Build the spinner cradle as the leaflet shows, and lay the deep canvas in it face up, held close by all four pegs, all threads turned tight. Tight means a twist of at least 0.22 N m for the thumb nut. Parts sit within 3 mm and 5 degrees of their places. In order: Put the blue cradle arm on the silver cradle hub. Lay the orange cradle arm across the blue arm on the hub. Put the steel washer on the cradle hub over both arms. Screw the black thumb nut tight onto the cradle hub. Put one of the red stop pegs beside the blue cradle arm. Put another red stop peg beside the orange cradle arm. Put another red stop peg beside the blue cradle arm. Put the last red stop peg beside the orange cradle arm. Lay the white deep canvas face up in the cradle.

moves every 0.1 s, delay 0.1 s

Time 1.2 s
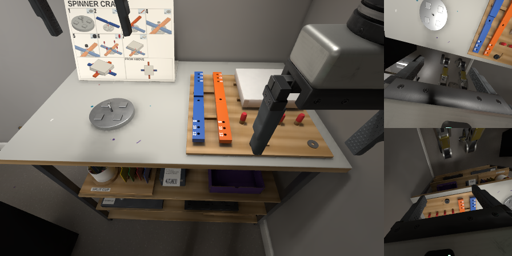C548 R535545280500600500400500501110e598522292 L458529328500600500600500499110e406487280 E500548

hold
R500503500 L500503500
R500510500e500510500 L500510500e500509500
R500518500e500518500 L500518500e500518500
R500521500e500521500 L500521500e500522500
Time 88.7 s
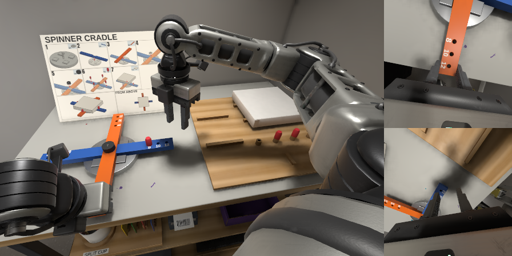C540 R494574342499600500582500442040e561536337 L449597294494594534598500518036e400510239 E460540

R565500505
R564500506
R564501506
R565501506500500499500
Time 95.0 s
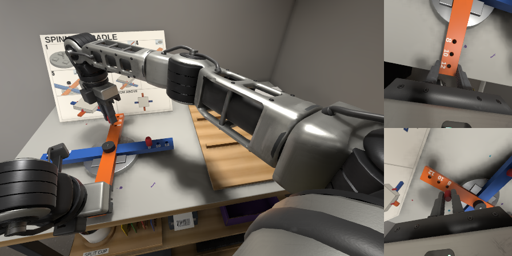C540 R435586360500600500582500442017e499536328 L449597294494594534598500518036e400510239 E460540

R503502505
R501503502
R500505501
R500506500
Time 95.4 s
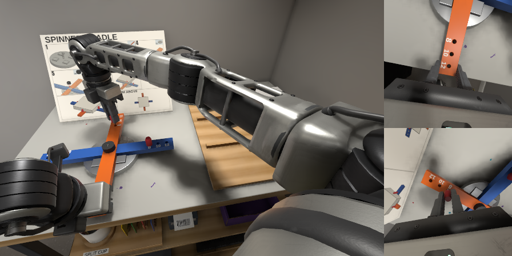C540 R436587362500600500582500442017e500536328 L449597294494594534598500518036e400510239 E460540

R500506500
R500506500
R500508500
R500509500
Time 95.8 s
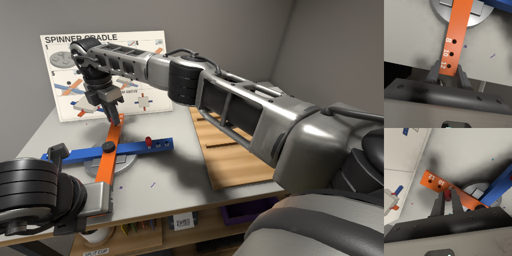C540 R436589362500600500582500442017e500537328 L449597294494594534598500518036e400510239 E460540

R500510500
R501511500
R501512500
R501514500
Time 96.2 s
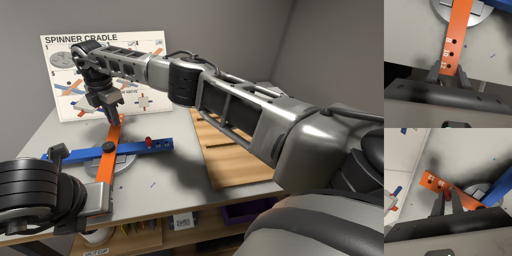C540 R436590362500600500582500442017e500538328 L448597294494594534598500518036e400510239 E460540

R501514500
R500498500500500500500
hold
hold
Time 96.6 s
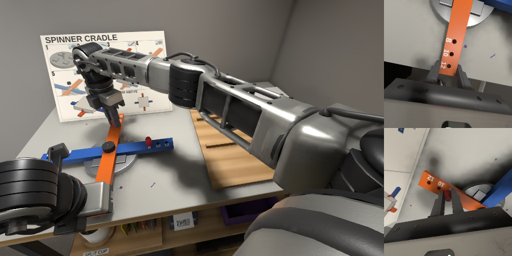C540 R436591362500600500582500442017e500538328 L449597294494594534598500518036e400510239 E460540

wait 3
R500497500
R500496500
hold
hold
